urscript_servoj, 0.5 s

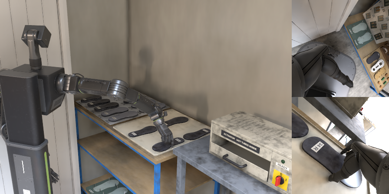R joints 64 110 -104 89 58 -63 125, 159 -732 854, 6 -5 -100, -58 -81 1, 50, tips 13 -5 104, 12 79 105, 5 36 62, -8 34 55, -18 33 50. L joints -22 3 -25 55 63 -13 31, 154 11 470, -3 -88 -48, -53 -39 75, 81, tips 13 10 103, 18 -89 104, 3 -90 105, -10 -90 102, -24 -88 86. Torso joints 713. Base. Camera -1545 -1165 1804, 89 29 -36, 31 -95 0
servoj([1.1221, 1.9161, -1.8137, 1.5495, 1.0202, -1.1038, 2.1765]) # right
rq_move(97) # right
set_thumb([0.013, -0.005, 0.104]) # right
set_index([0.012, 0.079, 0.105]) # right
set_middle([0.005, 0.036, 0.062]) # right
set_ring([-0.008, 0.034, 0.055]) # right
set_little([-0.018, 0.033, 0.050]) # right
servoj([-0.3760, 0.0548, -0.4409, 0.9633, 1.0947, -0.2301, 0.5393]) # left
rq_move(0) # left
set_thumb([0.013, 0.010, 0.103]) # left
set_index([0.018, -0.089, 0.104]) # left
set_middle([0.003, -0.090, 0.105]) # left
set_ring([-0.010, -0.090, 0.102]) # left
set_little([-0.024, -0.088, 0.086]) # left
set_torso([0.713])
set_base([0.000, 0.000, 0.0000])

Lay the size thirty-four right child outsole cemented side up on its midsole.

servoj([1.1160, 1.9208, -1.8024, 1.5609, 1.0027, -1.1217, 2.1819]) # right
rq_move(165) # right
set_thumb([0.014, 0.023, 0.104]) # right
set_index([0.014, 0.057, 0.106]) # right
set_middle([0.005, 0.037, 0.056]) # right
set_ring([-0.008, 0.034, 0.051]) # right
set_little([-0.017, 0.033, 0.046]) # right
servoj([-0.3787, 0.0533, -0.4368, 0.9673, 1.0849, -0.2326, 0.5447]) # left
set_ring([-0.011, -0.090, 0.102]) # left
set_base([0.000, 0.000, -0.0003])
